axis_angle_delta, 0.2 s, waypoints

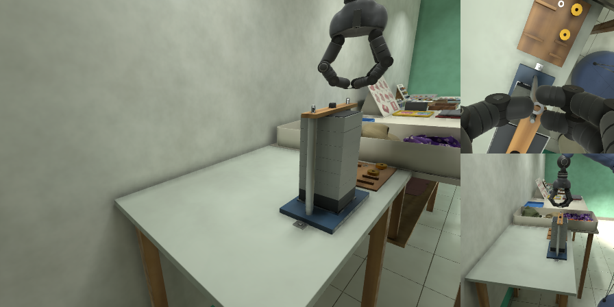R 579 -329 258, 0 0 -100, -99 15 0, 4, tips 0 -15 159, 15 7 159, -15 15 161. Camera 657 305 286, 34 -90 -29, -94 -33 -6

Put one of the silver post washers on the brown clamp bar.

position: 0.0 -0.1 -0.1; rotation: 0.85 0.51 0.11 0.1; gripper: 0.0; thumb: 0.0 0.3 -0.1; index: 0.0 0.0 0.0; middle: 0.0 -0.4 -0.2
